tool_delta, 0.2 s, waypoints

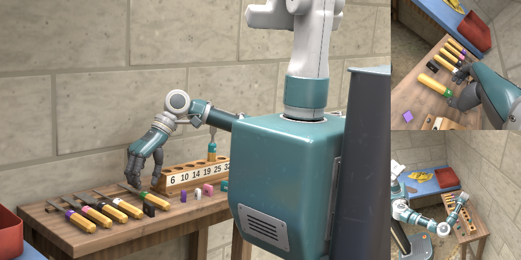R -106 449 1252, -2 100 -3, -73 -3 -68, 38, tips 15 20 125, 24 74 125, 6 73 125, -10 40 66, -22 39 60. Base. Camera 502, 1 24 97, 100 -5 0

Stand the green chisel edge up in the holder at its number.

R500499504500499500501t500500500r500500500l500499499 B500499500
